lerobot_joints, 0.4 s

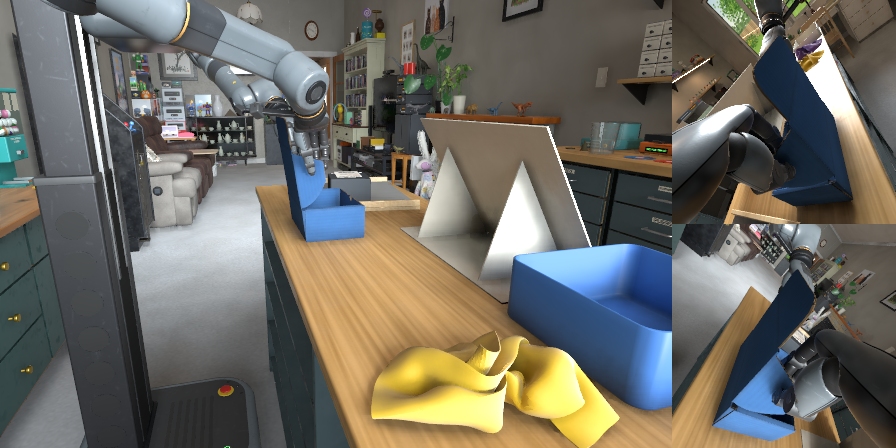R joints -12 65 -27 130 79 -37 -52, 372 -162 969, 16 20 -97, 24 94 23, 0, tips 16 36 123, 24 51 124, 6 49 124, -13 47 120. L joints 20 68 -74 128 14 -18 21, 372 62 967, 17 -19 -97, -34 91 -24, 0, tips 16 -38 123, 24 -53 124, 6 -51 124, -13 -42 56. Torso joints 842. Base. Camera 194 -1040 1096, 25 93 -27, 97 -26 -1
{"right_j1.pos": -12.1, "right_j2.pos": 64.8, "right_j3.pos": -26.9, "right_j4.pos": 130.2, "right_j5.pos": 79.2, "right_j6.pos": -36.7, "right_j7.pos": -52.4, "right_grip.pos": 0, "right_thumb_x.pos": 16.5, "right_thumb_y.pos": 36.5, "right_thumb_z.pos": 122.7, "right_index_x.pos": 23.9, "right_index_y.pos": 51.4, "right_index_z.pos": 123.5, "right_middle_x.pos": 5.6, "right_middle_y.pos": 49.2, "right_middle_z.pos": 123.9, "right_ring_x.pos": -12.6, "right_ring_y.pos": 47.5, "right_ring_z.pos": 120.1, "left_j1.pos": 19.6, "left_j2.pos": 68.1, "left_j3.pos": -73.8, "left_j4.pos": 127.7, "left_j5.pos": 13.8, "left_j6.pos": -17.5, "left_j7.pos": 20.8, "left_grip.pos": 0, "left_thumb_x.pos": 15.9, "left_thumb_y.pos": -38.3, "left_thumb_z.pos": 123.0, "left_index_x.pos": 24.1, "left_index_y.pos": -53.4, "left_index_z.pos": 123.8, "left_middle_x.pos": 5.6, "left_middle_y.pos": -50.7, "left_middle_z.pos": 124.1, "left_ring_x.pos": -13.5, "left_ring_y.pos": -42.2, "left_ring_z.pos": 56.3, "t1.pos": 841.9, "forward.pos": 0.0, "left.pos": 0.0, "turn_left.pos": 0.0}

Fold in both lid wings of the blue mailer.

{"right_j1.pos": -2.8, "right_j2.pos": 63.9, "right_j3.pos": -29.8, "right_j4.pos": 125.8, "right_j5.pos": 90.5, "right_j6.pos": -47.6, "right_j7.pos": -66.0, "right_grip.pos": 0, "right_thumb_x.pos": 19.8, "right_thumb_y.pos": 58.4, "right_thumb_z.pos": 113.5, "right_index_x.pos": 23.0, "right_index_y.pos": 38.8, "right_index_z.pos": 117.6, "right_middle_x.pos": 5.6, "right_middle_y.pos": 43.0, "right_middle_z.pos": 120.7, "right_ring_x.pos": -12.7, "right_ring_y.pos": 45.1, "right_ring_z.pos": 118.8, "left_j1.pos": 54.0, "left_j2.pos": 68.7, "left_j3.pos": -102.8, "left_j4.pos": 125.2, "left_j5.pos": 36.0, "left_j6.pos": -5.9, "left_j7.pos": 6.5, "left_grip.pos": 0, "left_thumb_x.pos": 19.5, "left_thumb_y.pos": -61.7, "left_thumb_z.pos": 112.8, "left_index_x.pos": 23.3, "left_index_y.pos": -42.8, "left_index_z.pos": 119.1, "left_middle_x.pos": 5.6, "left_middle_y.pos": -40.2, "left_middle_z.pos": 117.5, "left_ring_x.pos": -13.4, "left_ring_y.pos": -42.2, "left_ring_z.pos": 56.2, "t1.pos": 841.9, "forward.pos": -0.1, "left.pos": 0.0, "turn_left.pos": 0.0}
